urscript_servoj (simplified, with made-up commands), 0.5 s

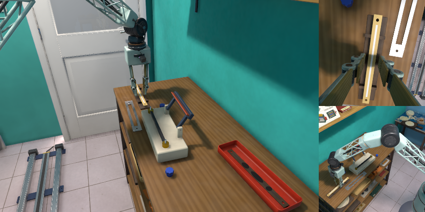R joints -34 45 83 0 52 -55, 767 499 50, 0 0 -100, -100 2 0, 38. Torso joints 25. Camera 540 -580 613, 25 82 -52, 95 -31 -2
servoj([-0.5952, 0.7862, 1.4426, -0.0005, 0.9157, -0.9594])
rq_move(200)
set_torso([0.025])

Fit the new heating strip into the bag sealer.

servoj([-0.5959, 0.7952, 1.4486, 0.0002, 0.8977, -0.9589])
rq_move(231)
